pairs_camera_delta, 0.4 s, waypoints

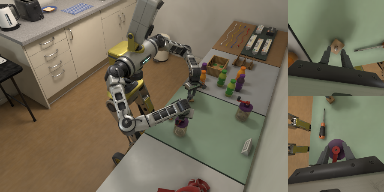R 230 118 1231, 17 32 93, 94 22 -24, 42. L 346 -5 1526, 1 74 68, -88 33 -35, 32. Base. Camera 1079, 0 -74 -68

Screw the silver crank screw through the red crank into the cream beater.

R: position x=+0 y=+0 z=+0 | L: position x=-2 y=+11 z=+10 rotation rx=+0.0 ry=+0.0 rz=+0.1 | base forward=+0 left=+0 turn_left=+0.0
